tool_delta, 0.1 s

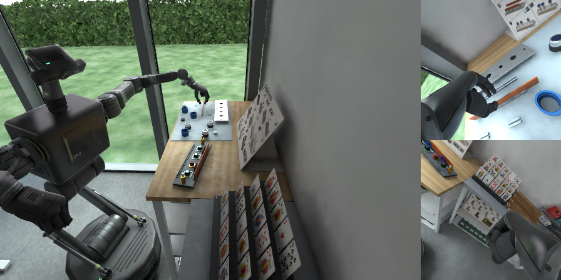R -402 487 352, 0 100 0, 100 0 0, 0, tips 21 44 80, 17 48 125, 6 43 74, -10 40 66, -22 39 59. L -68 584 1350, 9 100 0, -100 9 4, 17, tips 15 -31 124, 23 -63 126, 6 -63 126, -10 -40 66, -21 -39 59. Base. Camera 654, -1 55 83, 100 3 0

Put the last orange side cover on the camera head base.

Rt500500500i500500500m500500500r500500500l500500500 L500500506t500500500i500500500m500500500r500500499l500500499 B500500500
